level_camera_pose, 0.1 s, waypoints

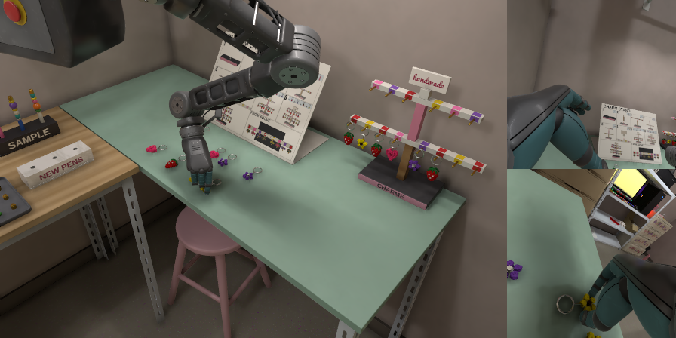R -130 710 845, 1 100 0, 26 0 -96, 14, tips 15 27 124, 15 68 125, 7 43 67, -10 40 59. L -542 396 1118, 83 52 -21, -45 38 -81, 96, tips 15 12 123, 21 -106 124, 4 -106 125, -13 -107 122. Base. Camera 724, 0 61 79, 100 0 0
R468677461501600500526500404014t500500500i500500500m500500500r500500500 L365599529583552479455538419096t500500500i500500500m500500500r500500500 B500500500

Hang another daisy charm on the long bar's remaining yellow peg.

R470672461500600501525500403001t501513497i502486497m500500497r500501498 L365599529582553479455538419096 B501500500
